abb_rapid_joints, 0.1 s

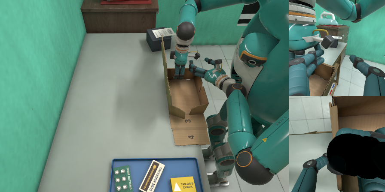R joints 54 45 -58 120 62 -97 -12, 345 -129 830, 2 0 -100, 0 100 0, 5, tips 0 -9 143, 12 13 146, -12 13 145. L joints 46 36 -90 128 137 37 -7, 250 -129 904, 38 -92 -14, -92 -38 0, 65, tips 0 41 146, 12 -40 146, -12 -40 147. Torso joints 486. Base. Camera 514 585 1500, -1 -65 -76, -100 2 0
T_ROB_R: MoveAbsJ [53.6,45.4,-58.0,120.2,62.2,-96.9,-12.3], vmax, fine, tool0;
T_ROB_R: g_MoveTo 5.1;
T_ROB_R: Set_thumb [0.0,-9.3,143.5];
T_ROB_R: Set_index [11.5,13.0,145.6];
T_ROB_R: Set_middle [-11.5,12.9,144.7];
T_ROB_L: MoveAbsJ [45.5,35.6,-90.2,127.5,136.9,36.6,-7.3], vmax, fine, tool0;
T_ROB_L: g_MoveTo 64.6;
T_ROB_L: Set_thumb [0.0,41.5,145.6];
T_ROB_L: Set_index [11.5,-40.2,146.4];
T_ROB_L: Set_middle [-11.5,-40.1,146.7];
Set_torso [486.4];
Set_base [0.0,0.0,0.0];

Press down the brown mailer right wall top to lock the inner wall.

T_ROB_R: MoveAbsJ [53.5,45.4,-58.1,120.2,62.1,-96.9,-12.3], vmax, fine, tool0;
T_ROB_R: g_MoveTo 0.0;
T_ROB_R: Set_thumb [0.0,-3.2,141.1];
T_ROB_R: Set_index [11.5,9.9,144.0];
T_ROB_R: Set_middle [-11.5,7.1,142.5];
T_ROB_L: MoveAbsJ [44.2,35.4,-90.1,126.1,135.1,35.3,-6.5], vmax, fine, tool0;
T_ROB_L: Set_thumb [0.0,41.2,145.5];
T_ROB_L: Set_index [11.5,-39.9,146.5];
